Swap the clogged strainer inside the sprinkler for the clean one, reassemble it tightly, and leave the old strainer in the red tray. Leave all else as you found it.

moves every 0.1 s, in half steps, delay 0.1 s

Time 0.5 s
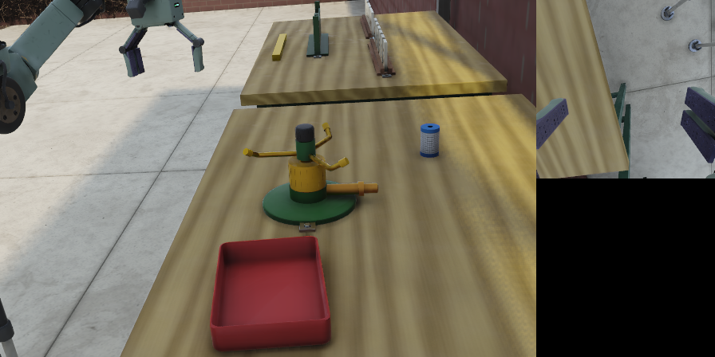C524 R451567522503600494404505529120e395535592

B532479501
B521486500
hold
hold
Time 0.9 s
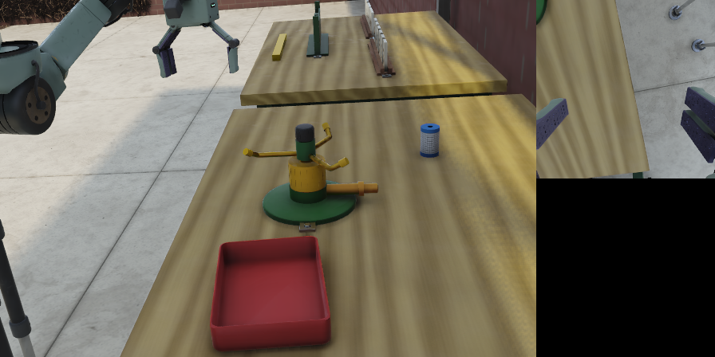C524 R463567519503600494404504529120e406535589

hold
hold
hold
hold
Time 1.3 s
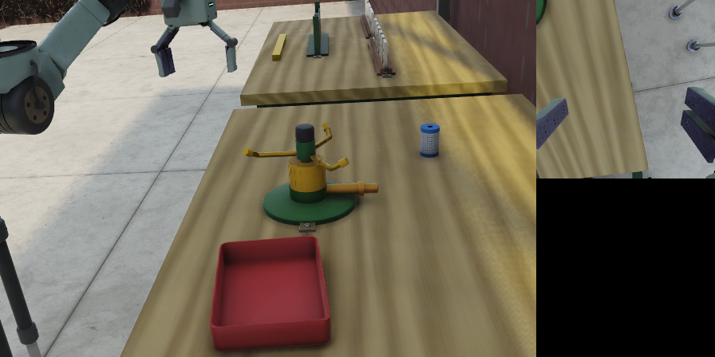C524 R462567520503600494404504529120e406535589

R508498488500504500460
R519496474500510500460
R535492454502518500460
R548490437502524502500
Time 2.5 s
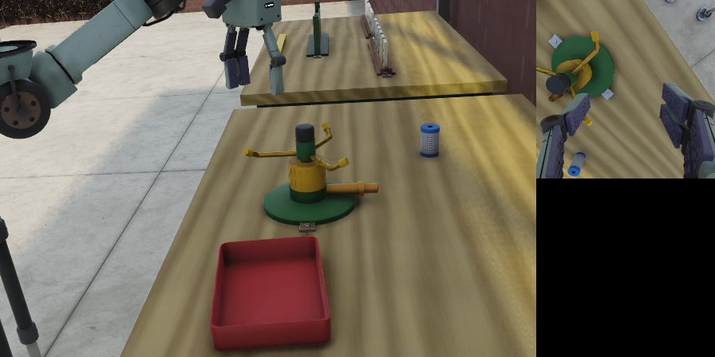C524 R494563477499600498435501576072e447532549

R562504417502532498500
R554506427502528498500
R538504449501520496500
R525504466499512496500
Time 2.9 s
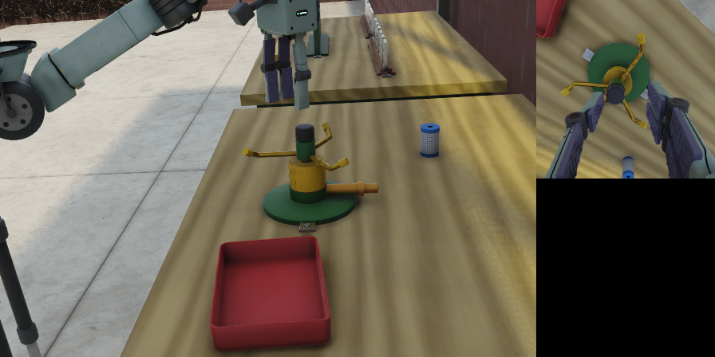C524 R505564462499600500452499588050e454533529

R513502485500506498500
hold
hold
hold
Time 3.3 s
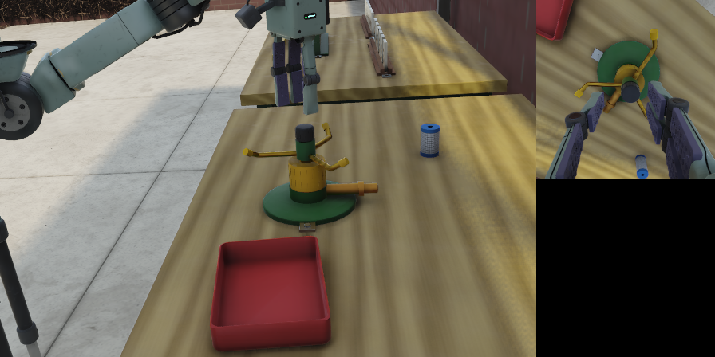C524 R507564460500600500454500589050e455534527

R503510505
R506524511500500500490
R507542513
R504550511
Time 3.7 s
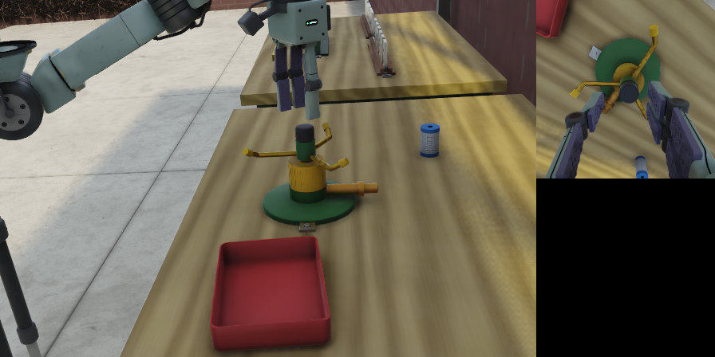C524 R507567461500600500454500589049e455535528

R501546506
R501532504
R500516500
hold
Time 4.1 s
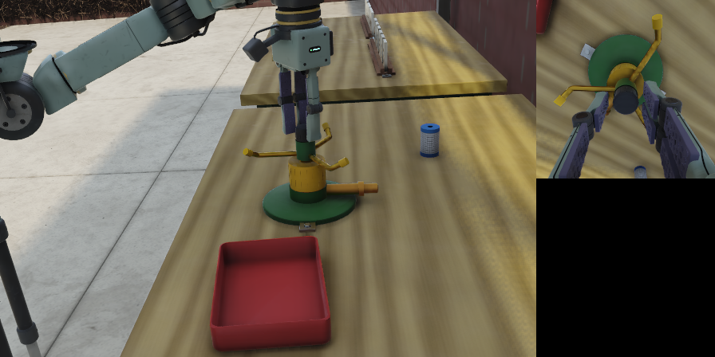C524 R508576463500600500454500589040e456539532

hold
R500500500500500498476
hold
R500500500500500500500
hold
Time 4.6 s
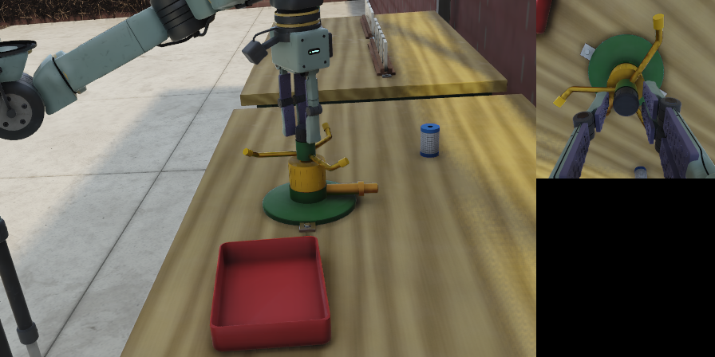C524 R508576462501600500454500589036e456540533

hold
hold
hold
hold
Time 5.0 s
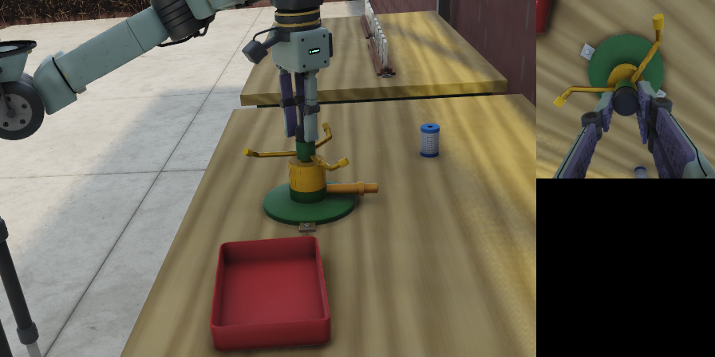C524 R508576462500600500454500589026e456540533

hold
hold
R500500500500454500500
R500500500500408500500
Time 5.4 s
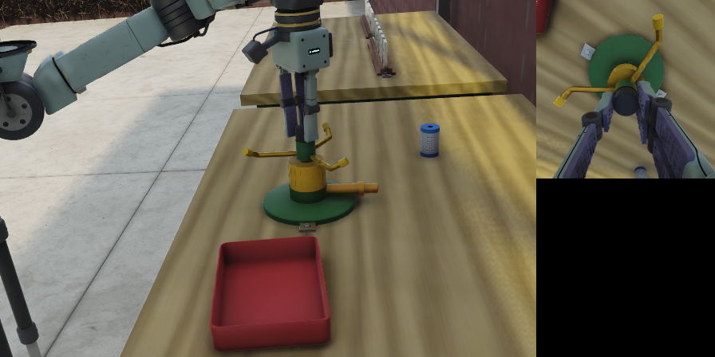C524 R508576462500600500454500589026e456540533

R500500500500390500500
R500500500500392500500e489474498
R500500500500392500500
R500500500500392500500
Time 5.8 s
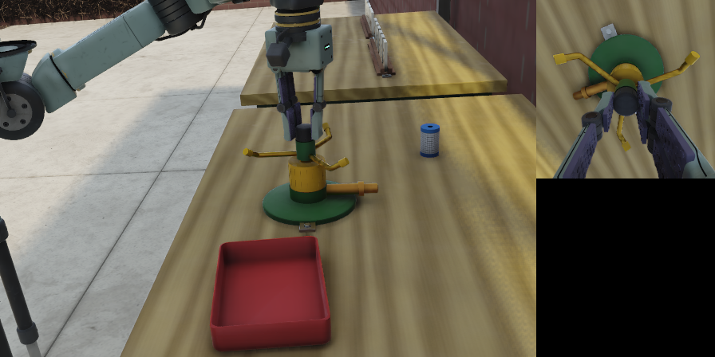C524 R508576462500600500406500534026e455535533

R500500500500390500500e500500500
R500500500500392500500
R500500500498392500500e500496498
R500500500500390500500e500504500
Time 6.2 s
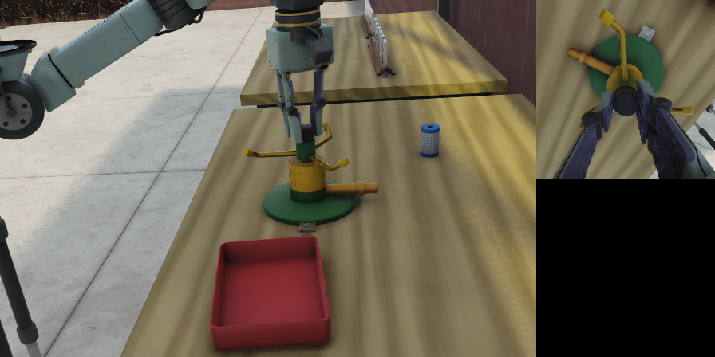C524 R508576463500600500411500455026e454533532

R500500498500388500500
R500500498498392500500e500500502
R500500498500394500500e502504502
R502500498500394500500
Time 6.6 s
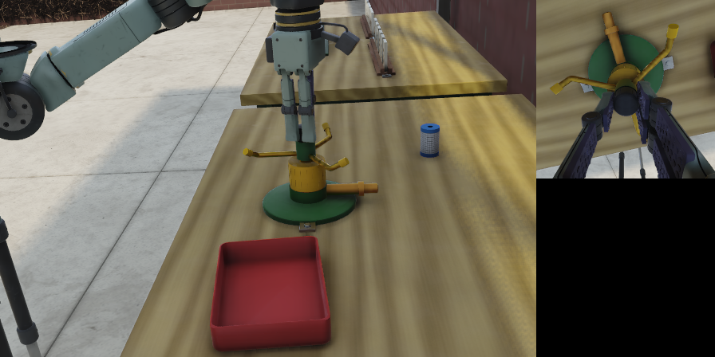C524 R508576463500600500474500403026e453533532

R502500498500390498500e500504502
R502500498500392498500
R502500500498392500500e498498500
R502500500500390500500e502506502
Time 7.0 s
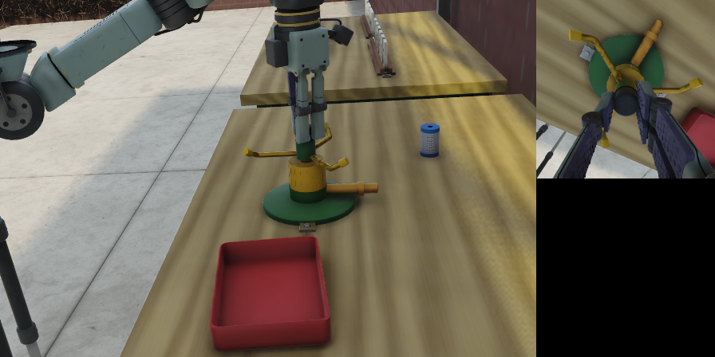C524 R508576463500600500552500414026e453533532

R502500498500392500500
R502500498500390498500
R502500500500390498500
R502500500500400500500
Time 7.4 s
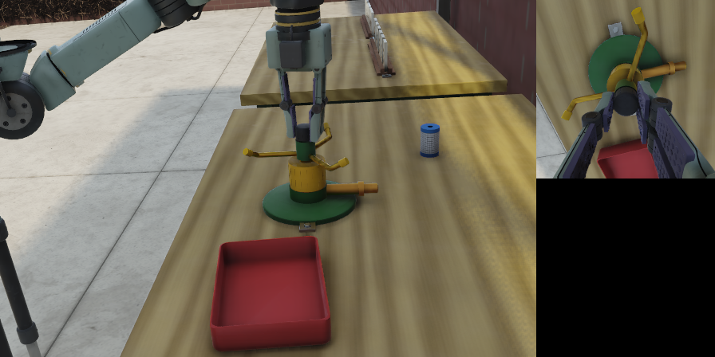C524 R508576463500600500598500481026e453532532

R502500500500438500500
R502500500500478498500
hold
hold
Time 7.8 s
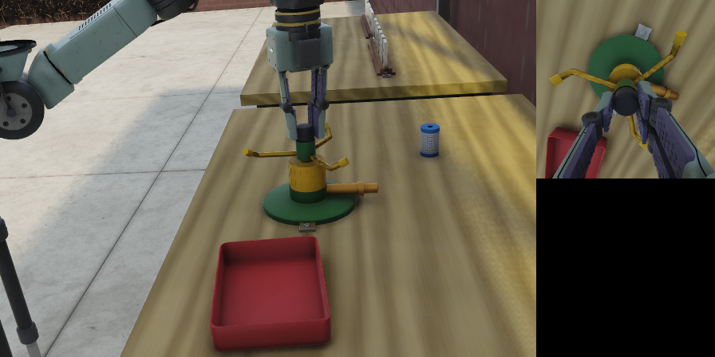C524 R508576462500600500596500529026e451528532

R502500500500502498510
hold
hold
R500500500500500500500
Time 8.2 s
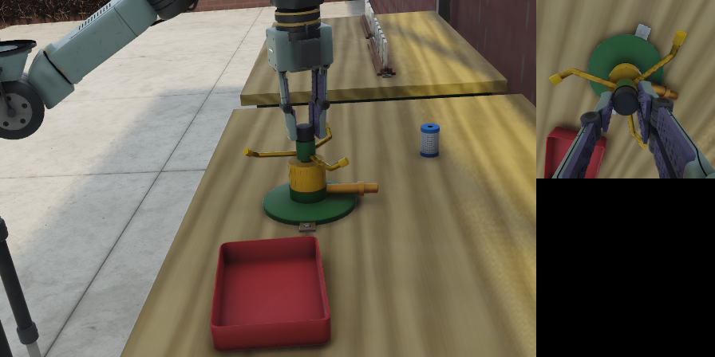C524 R508576462500600500596500529031e451528532

R500500500500508500500
R500500500500546500500
R500500500500586500500
R500500500500606500500
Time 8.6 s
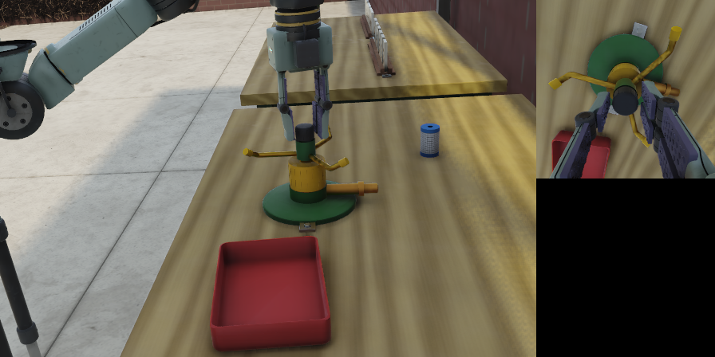C524 R508576462500600500599500514036e452529532

R500500500500610500500
R500500500500610500500e513528501
R500500500500610500500
R500500500500608500500
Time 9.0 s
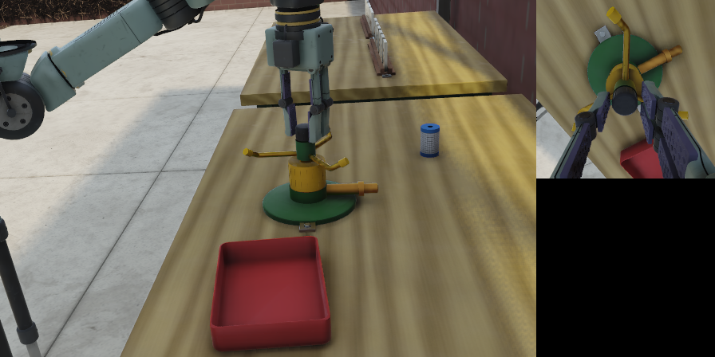C524 R508576462500600500578500438036e454535533

R500500500502608500500
R500502500502608500500
R500500500500608500500
R500500500500610500500
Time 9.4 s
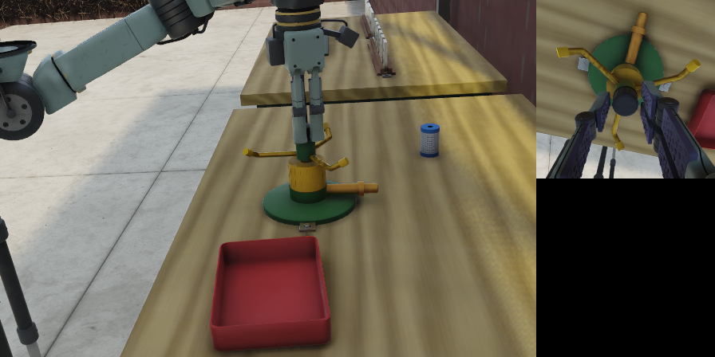C524 R508576462500600500508500400036e456539532

R500500500500608500500
R500500498500610500500
R500500500500610500500
R500500500500608500500
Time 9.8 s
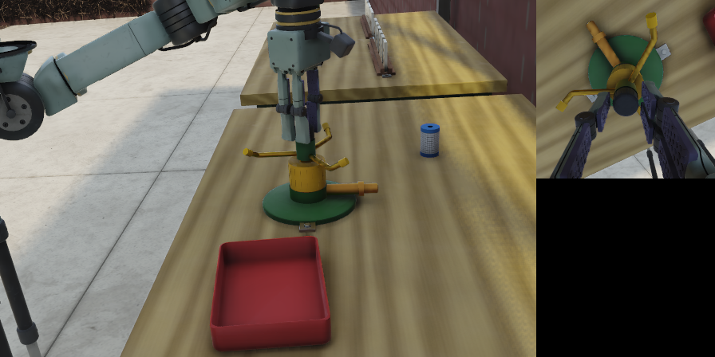C524 R508576462500600500431500427036e457542532

R500500500500610500500e502504500
R500500500500610500500e498496502
R500500500500608500500
R500500500500608500500
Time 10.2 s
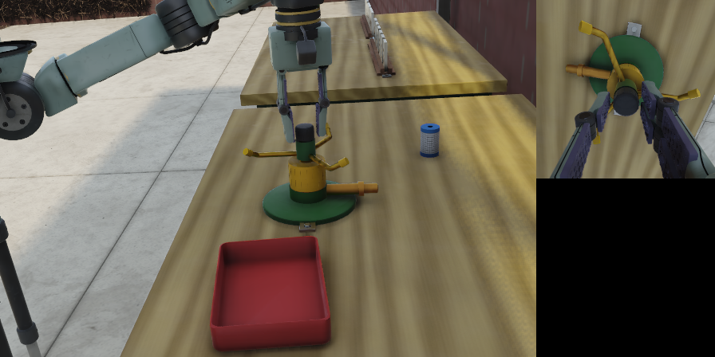C524 R508576462500600500400500501036e458543532

R500502500500610500500e498498500
R500500500500608500500e494488501
R500498500500608500500
R500500500500610500500
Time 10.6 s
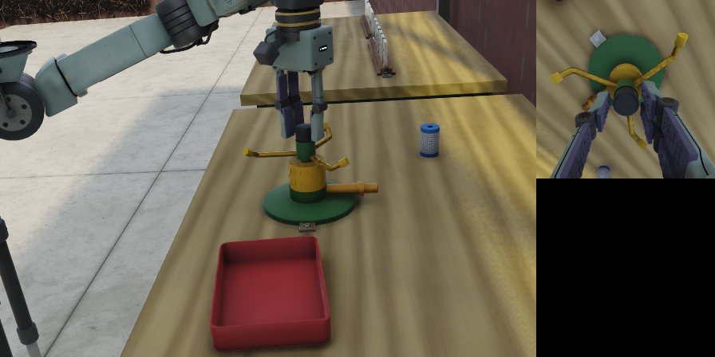C524 R508576462500600500433500574036e458543532

R500502500500612500500
R500500500500610500500e498492500
R500500500500610500500
R500500500500610498500
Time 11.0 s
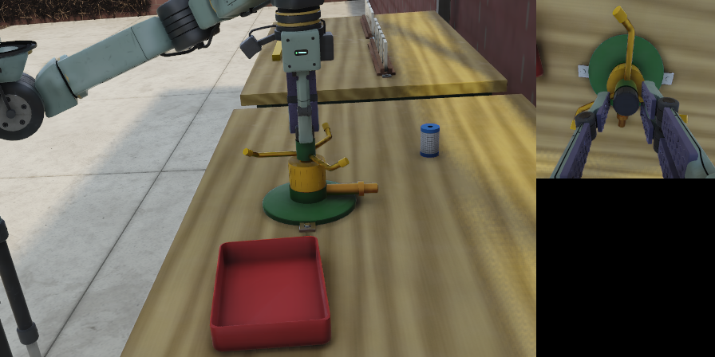C524 R508576462500600500509500600036e458544532

R500502500500602500500
R500500500502564500500
R500498500500522500500
hold
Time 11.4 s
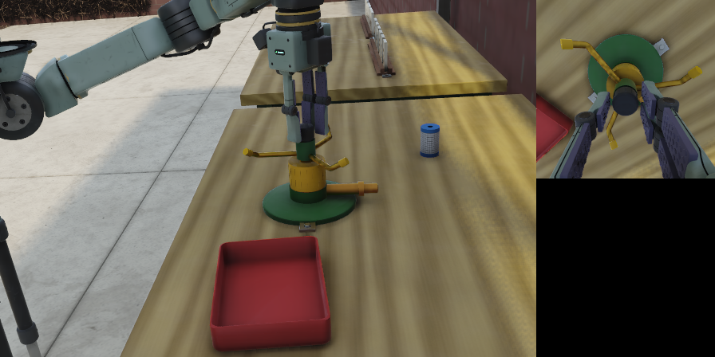C524 R508576462500600500570500571036e459545532

R500500502500500500480
hold
R500500500
hold
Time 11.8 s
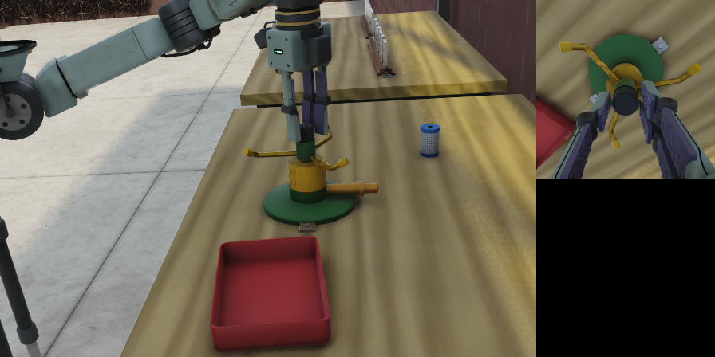C524 R508576463500600500571500570032e459545532

hold
hold
hold
hold
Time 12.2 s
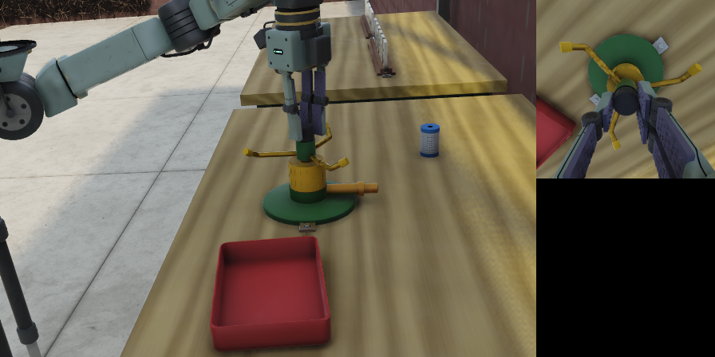C524 R508576462500600500571500570026e459545532

R502500500500492500500
R502500500500454500500
R502500500500412500500
R502500500500392500500
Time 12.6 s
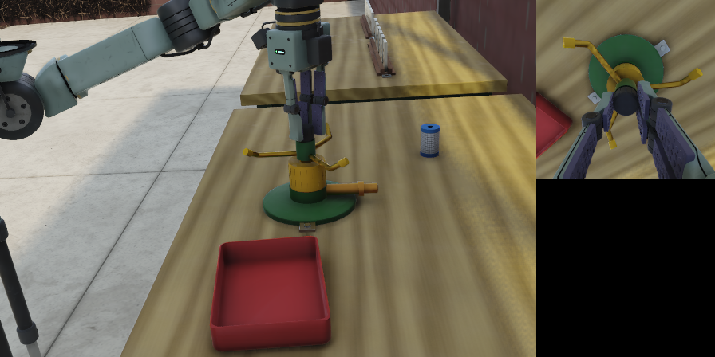C524 R508576462500600500561500579026e459545532

R502500500500390500500
R500500500500390500500
R500500500500388500500
R500500500500392500500
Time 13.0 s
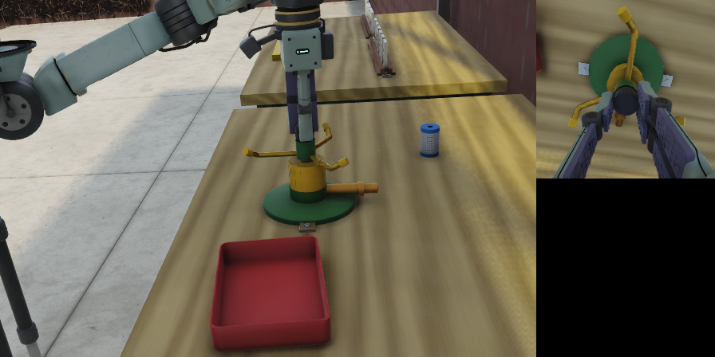C524 R508576462500600500483500599026e457542533

R500500500500392500500
R500500500500390500500
R500500500500392500500
R500500500500392500500
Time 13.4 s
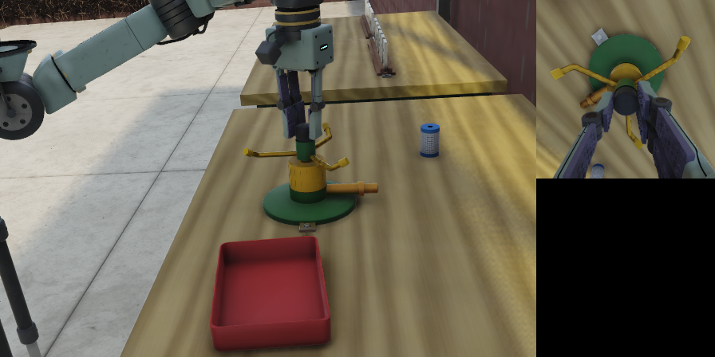C524 R508576462500600500416500554026e456538533

R500500500500392500500e487474499
R500500500500392500500
R500500500500390500500e498496500
R500500498500390500500
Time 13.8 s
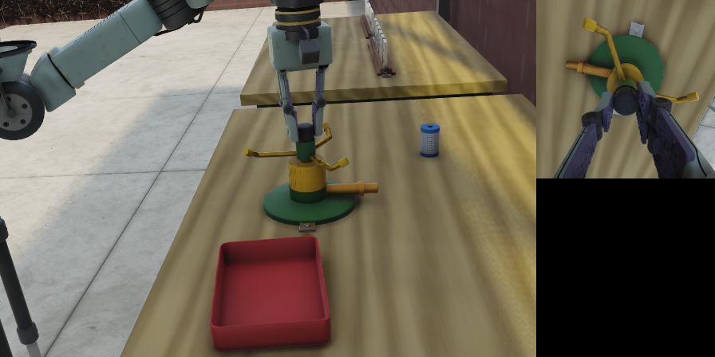C524 R508576463500600500403500475026e453533532

R500500498500392500500e498498500
R500500498500392500500e502506502
R502500498500390500500
R502500498500392500500e500500498
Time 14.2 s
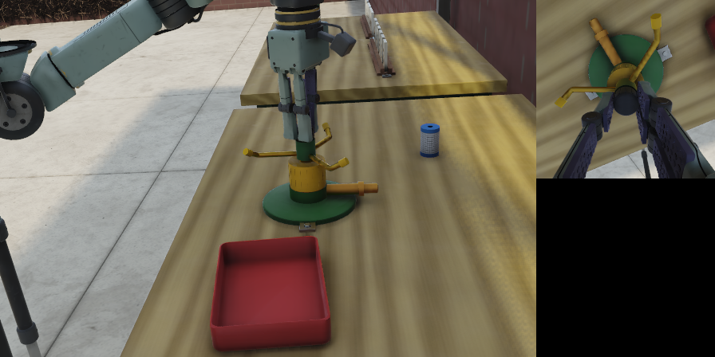C524 R508576463500600500453500412026e454534532

R502500498500390498500e502506502
R502500498500388498500
R502500498500388500500e500502500
R502500500500390500500
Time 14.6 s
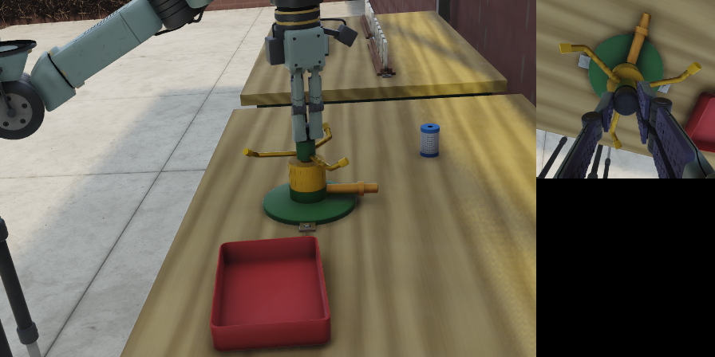C524 R508576463500600500533500406026e454533532

R502500500500392500500e496496501
R502500500500390500500e502506502
R502500500500390500500
R502500500500392500500
